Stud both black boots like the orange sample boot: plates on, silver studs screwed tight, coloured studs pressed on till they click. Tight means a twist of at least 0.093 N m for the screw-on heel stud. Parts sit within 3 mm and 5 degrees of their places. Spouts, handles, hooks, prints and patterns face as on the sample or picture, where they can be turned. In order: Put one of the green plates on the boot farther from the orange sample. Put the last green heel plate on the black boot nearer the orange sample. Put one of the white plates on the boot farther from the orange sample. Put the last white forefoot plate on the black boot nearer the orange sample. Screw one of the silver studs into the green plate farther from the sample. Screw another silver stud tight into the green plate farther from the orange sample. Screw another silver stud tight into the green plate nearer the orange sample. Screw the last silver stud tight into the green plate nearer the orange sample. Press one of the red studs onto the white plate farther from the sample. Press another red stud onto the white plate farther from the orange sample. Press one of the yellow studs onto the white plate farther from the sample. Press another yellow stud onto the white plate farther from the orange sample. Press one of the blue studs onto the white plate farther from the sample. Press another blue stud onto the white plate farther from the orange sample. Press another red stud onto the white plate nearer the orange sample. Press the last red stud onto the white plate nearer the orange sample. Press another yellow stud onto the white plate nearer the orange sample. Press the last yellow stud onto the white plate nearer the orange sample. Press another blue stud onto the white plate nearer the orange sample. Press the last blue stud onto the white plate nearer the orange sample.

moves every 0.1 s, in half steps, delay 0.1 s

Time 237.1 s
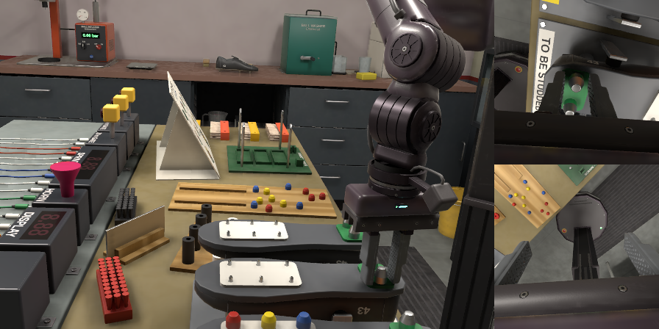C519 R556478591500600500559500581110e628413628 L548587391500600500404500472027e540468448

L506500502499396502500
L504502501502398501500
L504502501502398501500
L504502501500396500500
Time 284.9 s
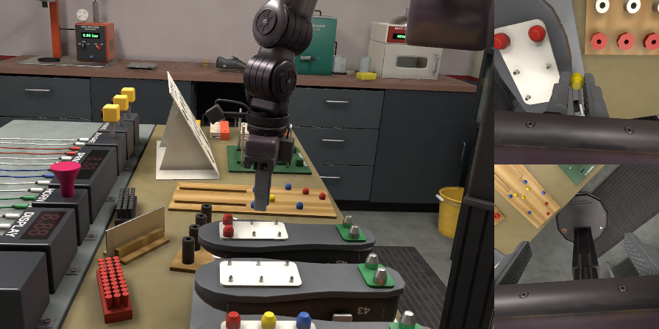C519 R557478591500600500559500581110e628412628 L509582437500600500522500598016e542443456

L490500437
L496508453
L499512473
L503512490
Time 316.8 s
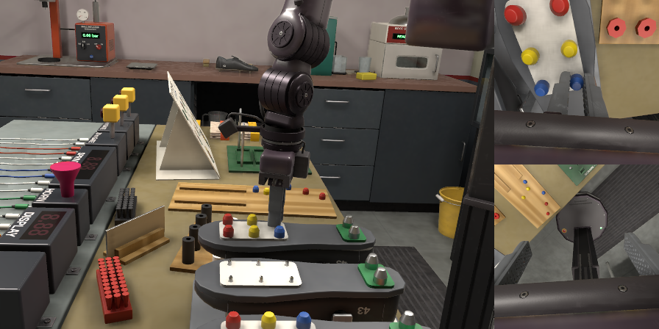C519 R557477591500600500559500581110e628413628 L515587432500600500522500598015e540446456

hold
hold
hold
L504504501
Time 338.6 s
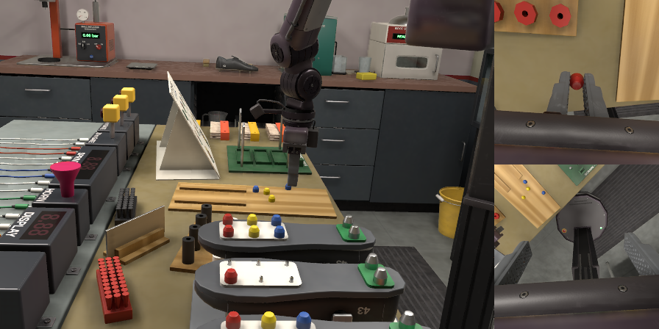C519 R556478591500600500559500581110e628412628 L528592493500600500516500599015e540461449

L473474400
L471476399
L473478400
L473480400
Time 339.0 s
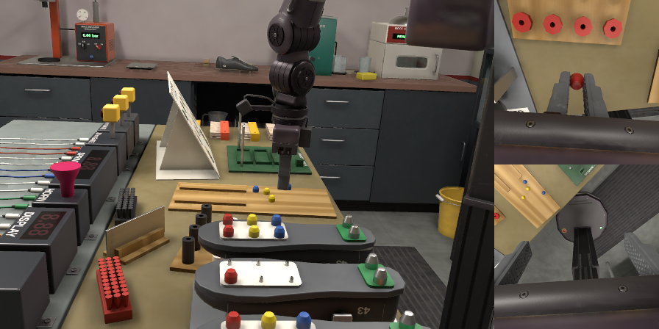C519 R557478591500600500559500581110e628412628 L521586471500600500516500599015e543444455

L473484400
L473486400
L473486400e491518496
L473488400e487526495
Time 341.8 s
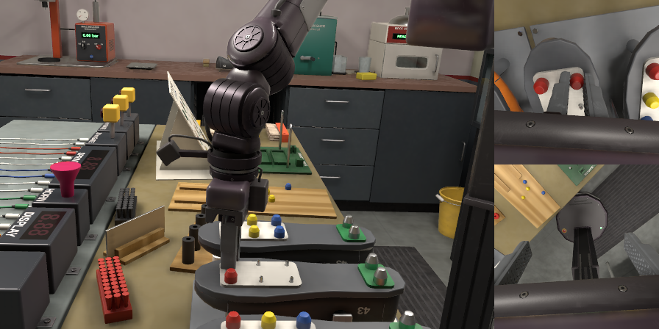C519 R557477591500600500559500581110e628413628 L498587398500600500518500598015e543467447

L510500503
L510494503
hold
hold
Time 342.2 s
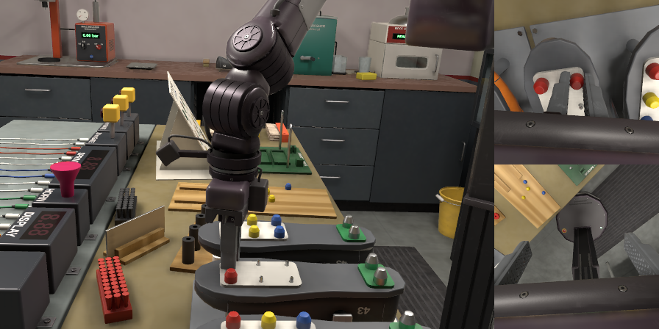C519 R556478591500600500559500581110e628413628 L498587398501600500518500598015e543466447

hold
L507494504499500502512
hold
L508494502500502500500
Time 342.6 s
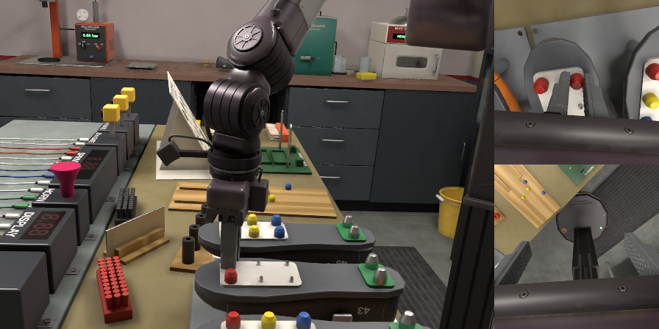C519 R556478591500600500559500581110e628413628 L498587398500600500517500599015e543465447

hold
L511496505
hold
L508490502
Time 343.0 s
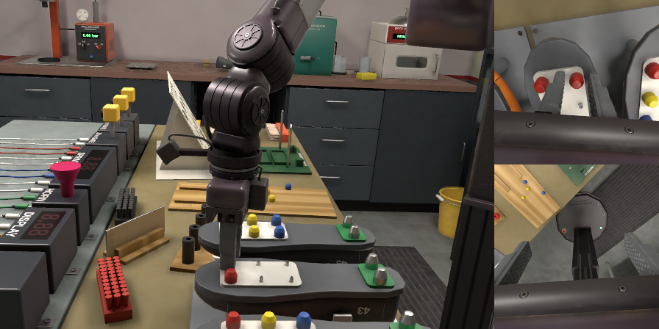C519 R557478591500600500559500581110e628413628 L498586398500600500517500599027e543465447

L508478502
L508464508
L508450517
L509444536e491462518
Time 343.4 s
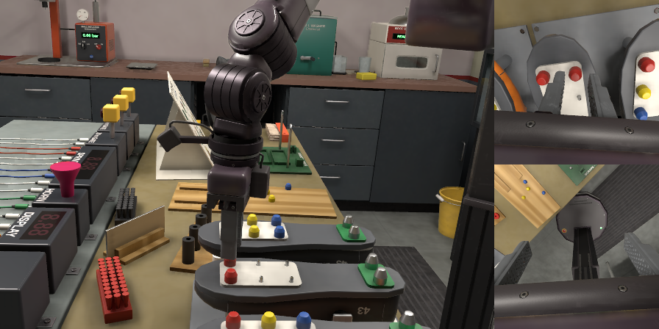C519 R556478591500600500559500581110e628413628 L498581399500600500517500599027e543461447

L513448559500500500500e491452525
L520466582500500500500e493456525
L522488597
L523506601
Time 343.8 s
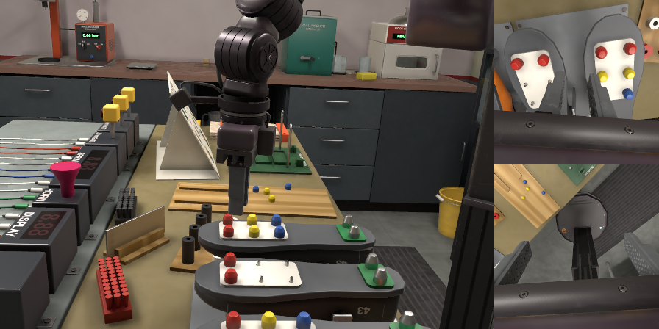C519 R557478591500600500559500581110e628412628 L500572414500600500517500599027e544445453

L523516601
L523524601
L523528601e482514506
L524530599e481522503
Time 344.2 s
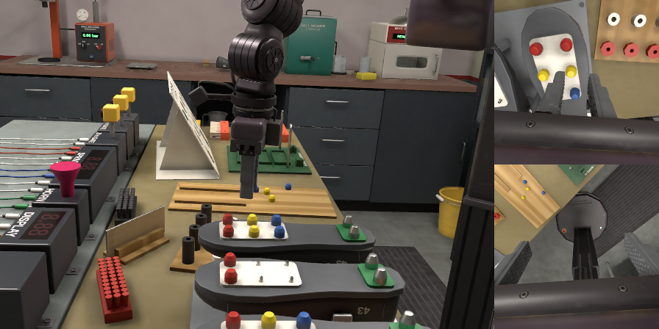C519 R556478591500600500559500581110e628412628 L504576437500600500517500599027e545439456

L524532597e483532495
L522534599e482538491
L522534599e478546490
L524536597e479556486
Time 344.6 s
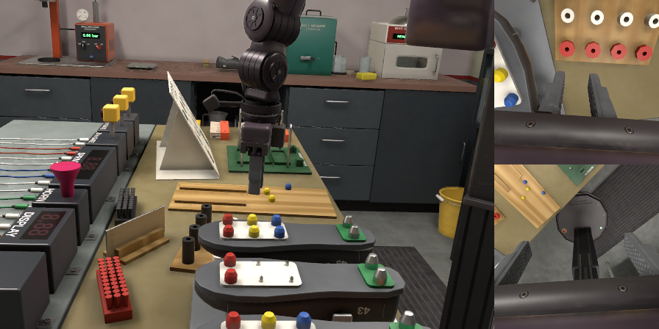C519 R557477591500600500559500581110e628412628 L508583459500600500517500599027e543441456

L524536597e482566481
L522534597e486580476
L522534597e488598474
L523534595e501622465
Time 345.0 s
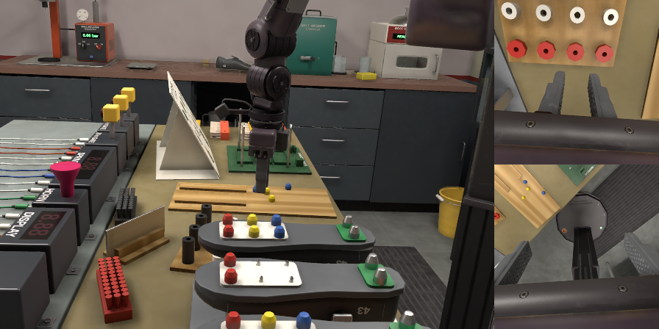C519 R556477591500600500559500581110e628412628 L512591481500600500517500599027e539452453

L522532590
L520532590499498502500e537682468
L521534592
L523534603502502501500
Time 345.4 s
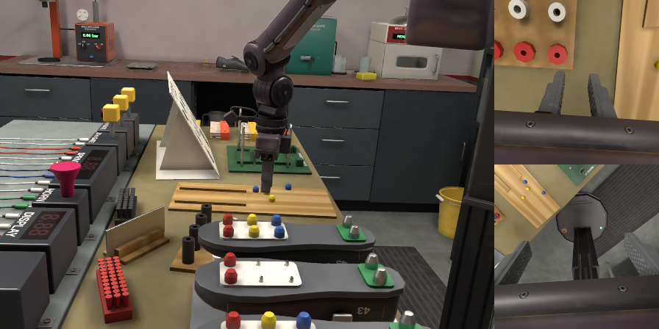C519 R556478591500600500559500581110e628412628 L516599502500600500516500599027e543480446

L525534602
L522534599
L520530590
L518528575
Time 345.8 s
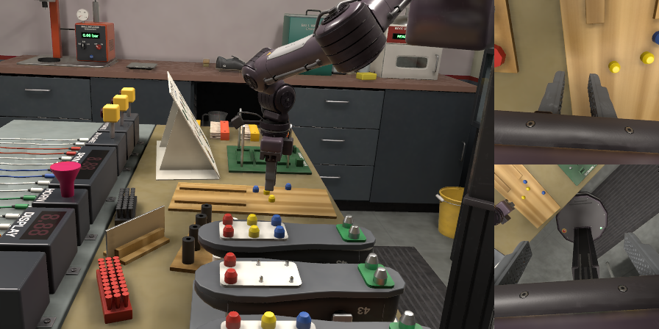C519 R557478591500600500559500581110e628412628 L519606523500600500517500599027e547512455

L514526555
L513522537
L509516521
L506512508
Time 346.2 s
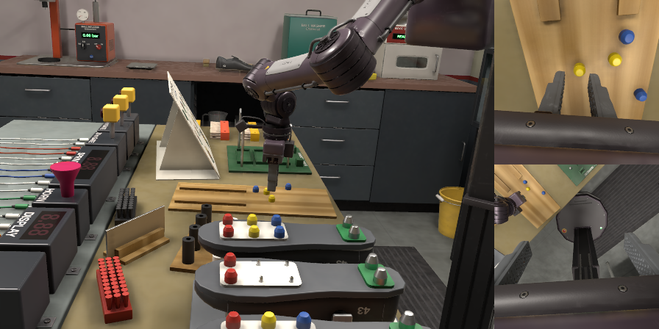C519 R556478591500600500559500581110e628412628 L521611535500600500517500599027e547523465

L503506503
hold
hold
L504508501
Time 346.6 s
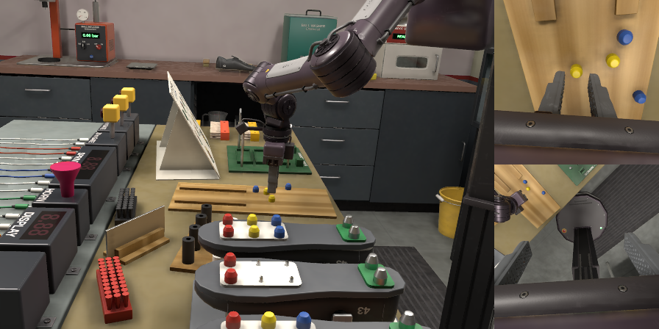C519 R556478591500600500559500581110e628412628 L521612535500600500517500599027e547524467

L504518499
L502528499
L502530499
L504524499
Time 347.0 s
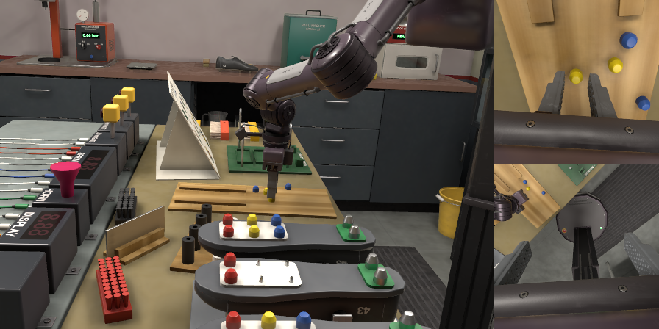C519 R557478591500600500559500581110e628412628 L521617535500600500517500599027e548525467

L504514499
L504508501
L504502501
hold
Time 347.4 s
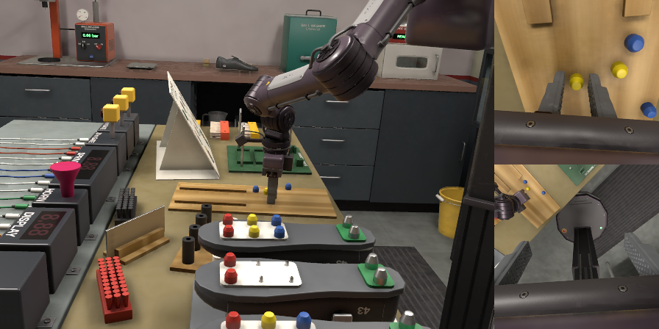C519 R556478591500600500559500581110e628412628 L522620535500600500517500599027e549526468

L502500499500500500473
hold
hold
hold
hold
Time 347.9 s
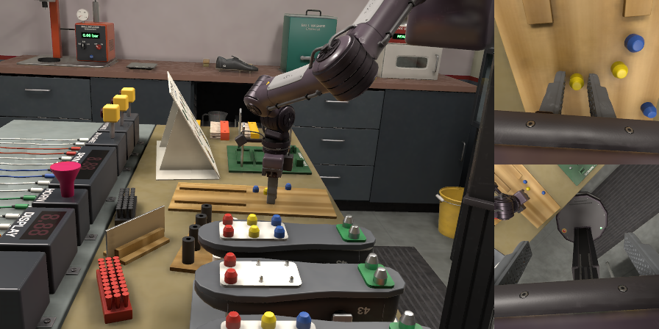C519 R556478591500600500559500581110e628412628 L521620535500600500517500599019e549526468

hold
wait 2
L502490492
L502478484
L500468469
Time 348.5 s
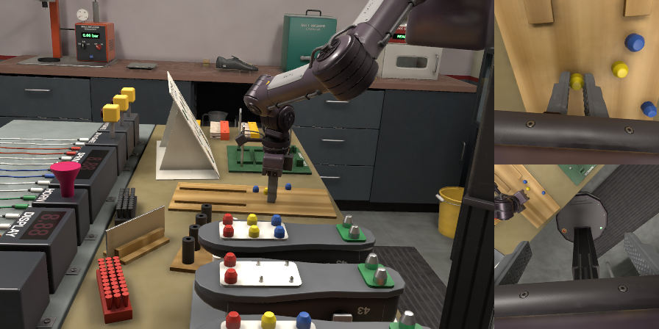C519 R556478591500600500559500581110e628412628 L521619535500600500517500599016e548525467

L498462454
L496458435
L494454420
L495454410
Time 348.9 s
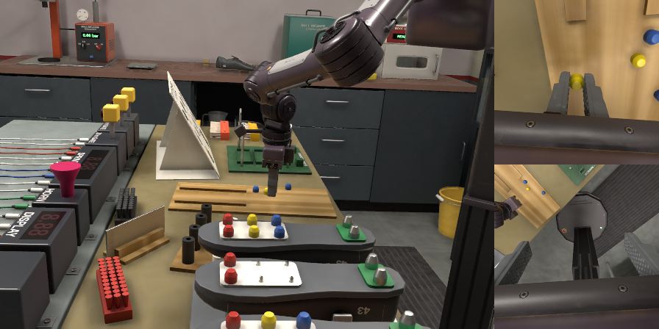C519 R556478591500600500559500581110e628412628 L521610525500600500517500599016e548516458

L494454405
L494456405
L493460409
L491462409e464348518
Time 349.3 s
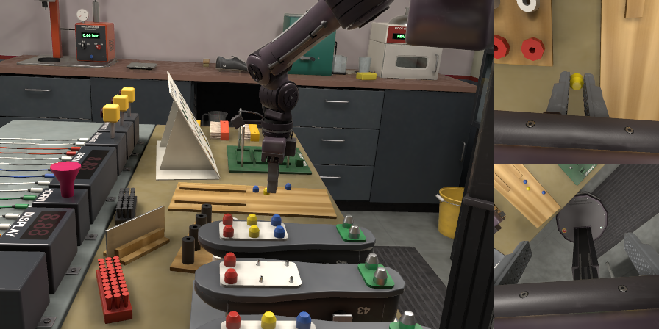C519 R557477591500600500559500581110e628412628 L519600504500600501517499599016e545489446

L491460402e475362531
L488460397
L490464396
L493466395
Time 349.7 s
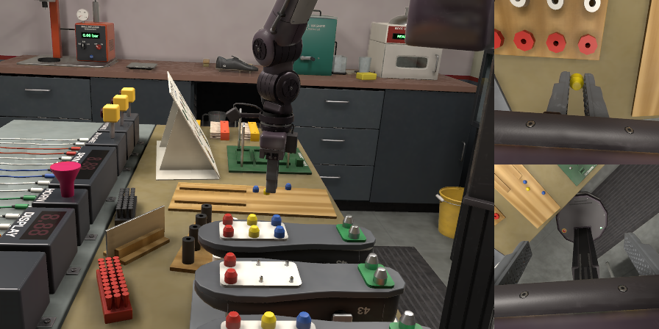C519 R556478591500600500559500581110e628413628 L517592483500600500516500599016e539456452

L495470393
L494474395
L494476397
L494476397e497498503
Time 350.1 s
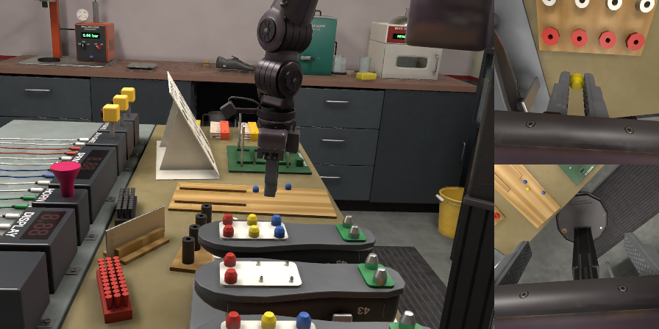C519 R557477591500600500559500581110e628413628 L514585460500600501517499599016e543443456

L494478395e494506500
L493482393498500501500
L494484395
L495488393
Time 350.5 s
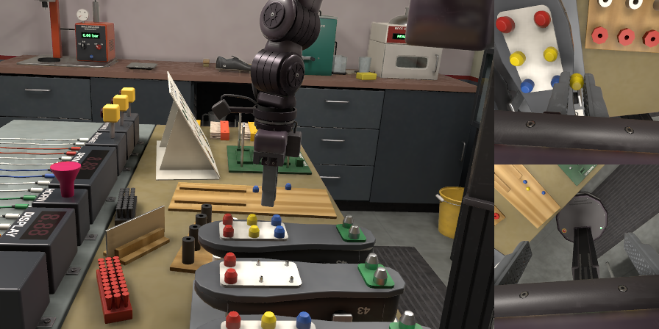C519 R556478591500600500559500581110e628412628 L512580436500600500516500599016e544440456

L495490393
L494494395
L493498395
L494506403
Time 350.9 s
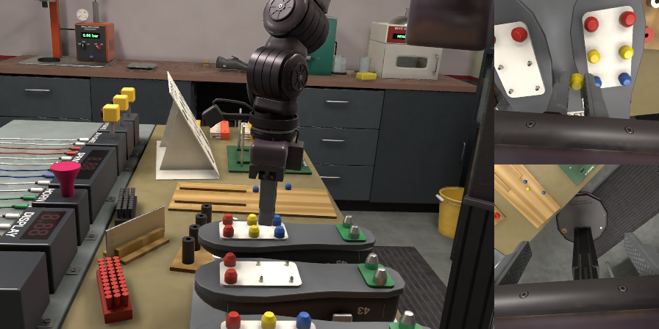C519 R557478591500600500559500581110e628412628 L510578412500600500516500599016e545446452

L495512416
L499516434
L501518451
L501518471
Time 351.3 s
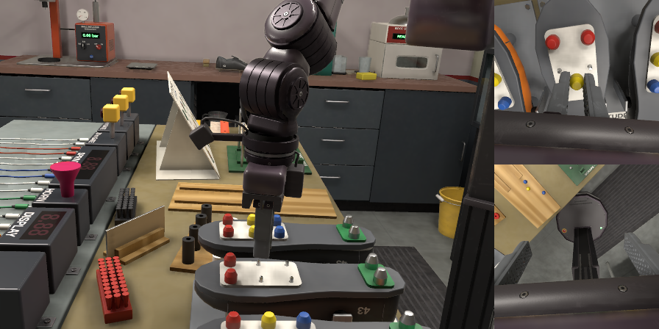C519 R556478591500600500559500581110e628412628 L508580393500600500516500599016e545459446

L503516488498502499500
L505510497
hold
hold
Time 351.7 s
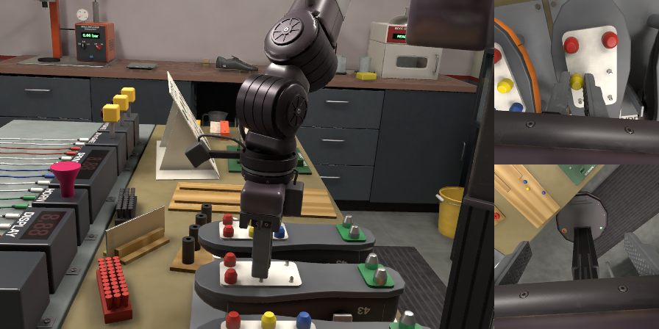C519 R557478591500600500559500581110e628412629 L508584388500600500517500599016e545465445

hold
L506502500
L507506498
L506510500
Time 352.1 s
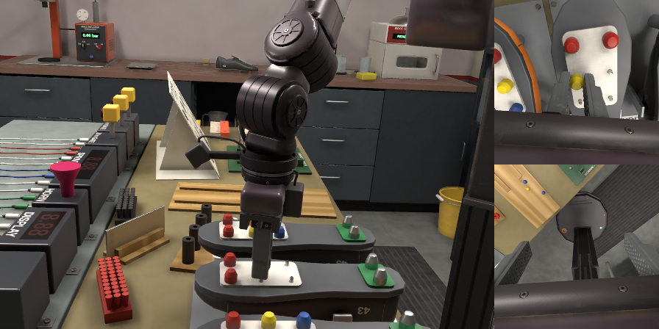C519 R557478591500600500559500581110e628412629 L508584388500600500517500599016e545465445

L506512502
L508514502
L506516500
L506510500
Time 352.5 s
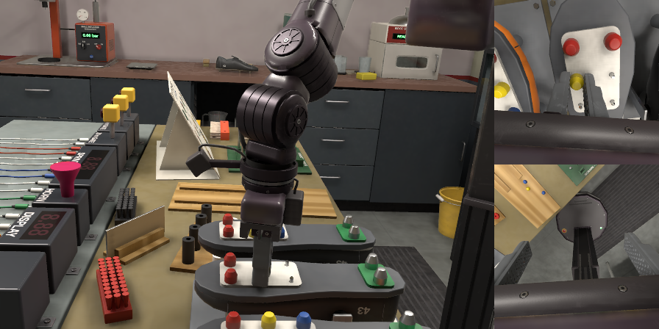C519 R557478591500600500559500581110e628412628 L508587388500600500517500599016e545467445

hold
hold
L506514500
L506516500
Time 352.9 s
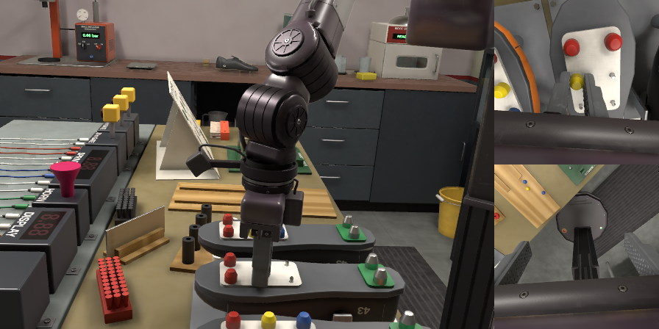C519 R557478591500600500559500581110e628412628 L508587388500600500517500599016e545468445

hold
hold
hold
L508520500
L508524500
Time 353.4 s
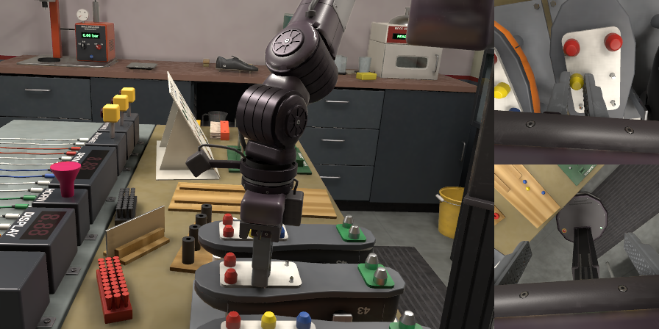C519 R557478591500600500559500581110e627412628 L508587388500600500517500599016e545469445

hold
hold
hold
L506510500
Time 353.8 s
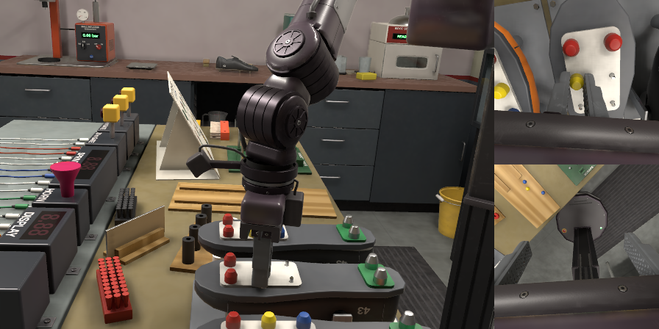C519 R557478592500600500559500581110e627412628 L508587388500600500517500599016e545470445

L506498500
L506496500
hold
hold
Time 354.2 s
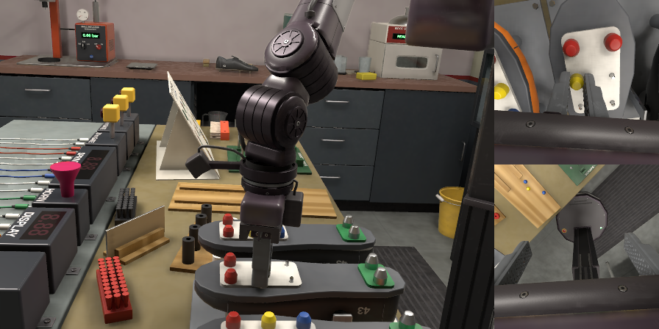C519 R556478590500600501559500581110e627412628 L508587388500600501517499599016e545468445

hold
L508498502500500500500
hold
hold
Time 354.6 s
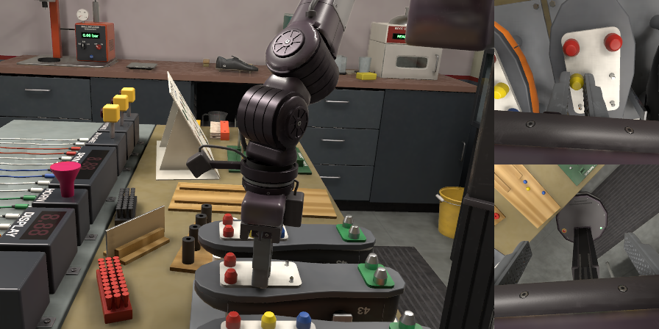C519 R556477591500600500559500581110e628412628 L508587388500600500516500599016e545467445

hold
L508498502500502500512
hold
hold
hold
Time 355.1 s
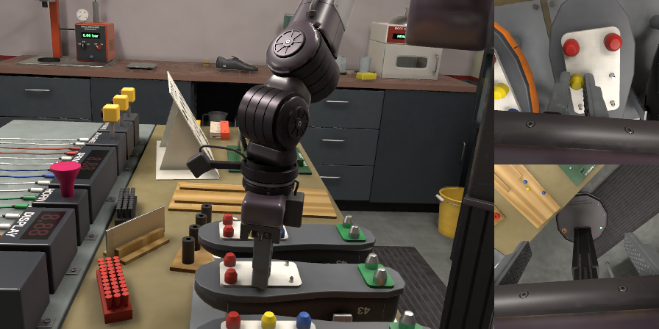C519 R556478591500600500559500581110e628412629 L508587388499600501517500599016e545467445

L506498502
hold
hold
L504490499
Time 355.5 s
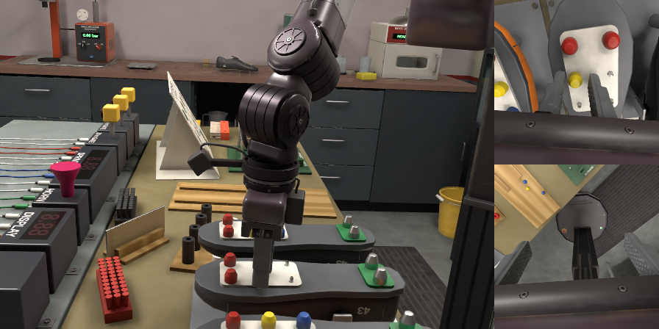C519 R557477591500600500559500581110e628412629 L508586389500600500517500599028e545467445

L504476499
L504458507
L508448519
L508444539
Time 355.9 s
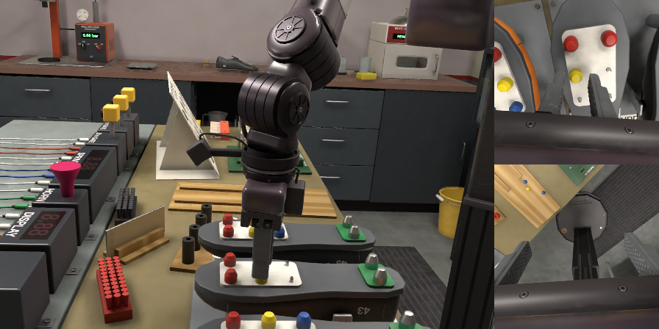C519 R556478591500600500559500581110e628412629 L508581389500600501517499599028e545462445

L508446564
L509460583
L512480596
L512496603
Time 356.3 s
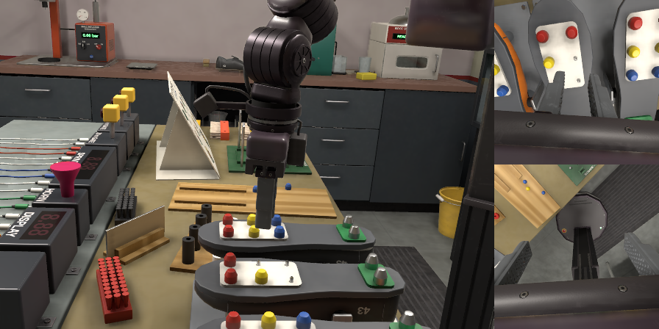C519 R557478591500600500559500581110e628412628 L509570402499600500517500599028e546445451

L512506603e485482527
L513514601500502500500
L512518603
L512520603
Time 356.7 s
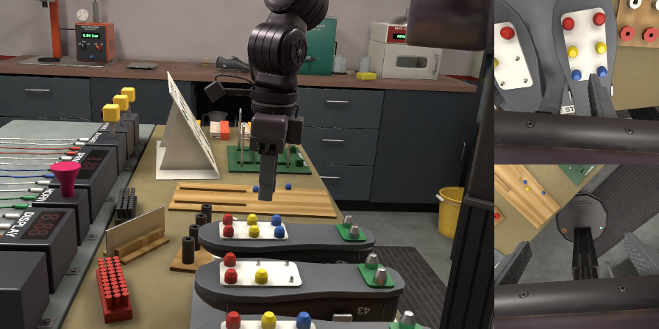C519 R556478591500600500559500581110e628413628 L511571425499600500517500598028e546436458

L513524601
L511526600e479520503
L511528600
L513528599
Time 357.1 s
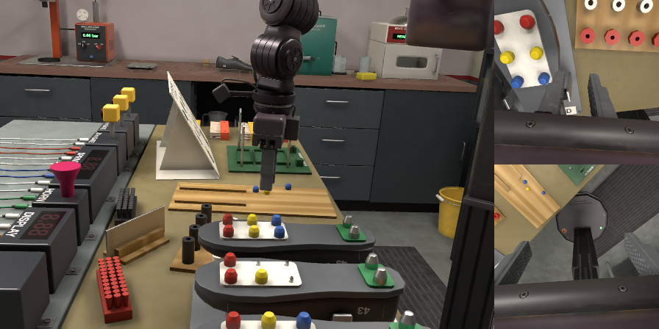C519 R557477591500600500559500581110e628412628 L512576448499600500518500598028e544435460

L513530601
L511530598500502500500
L511530598e473560487
L513530599e473572485
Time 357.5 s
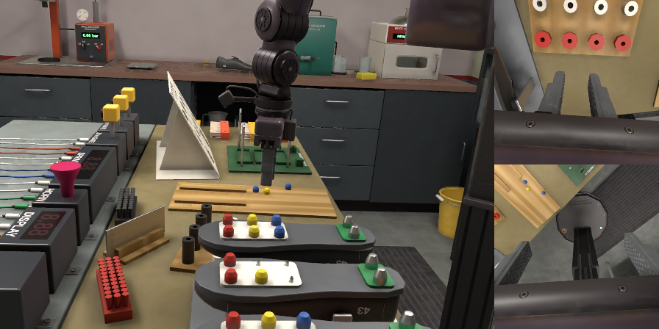C519 R556478591500600500559500581110e628412628 L514583470500600500518500598028e541441458

L512532596e477590477
L510526579
L508518556
L509514544500502500500
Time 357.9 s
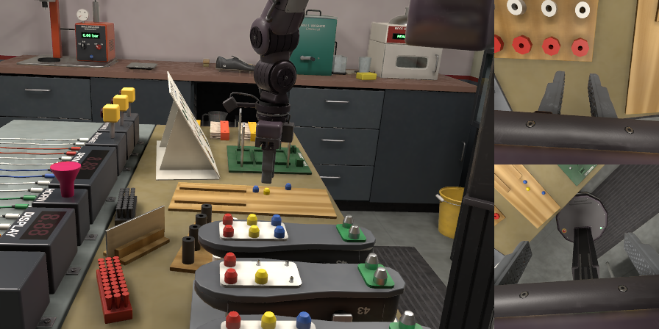C519 R556478591500600500559500581110e628412628 L515589491500600500518500598028e537456454

L510512540
L507512537499500502500e546644452
L506514539e565676459
L511516544
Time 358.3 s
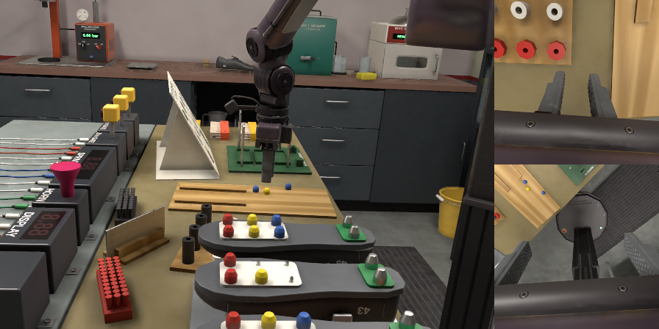C519 R557478591500600500559500581110e628412628 L515593501500600500518500598028e541476447

L511516553
L506518564
L507526583500500500500e486594560
L509534598e468576576
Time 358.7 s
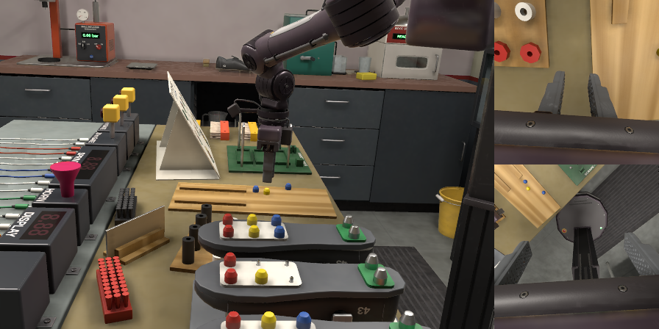C519 R557477591500600500559500581110e628412628 L517597512500600500519500598028e548504449

L509534600e462560583
L511532594e462544581
L509532583e472538575
L507530568502502501500
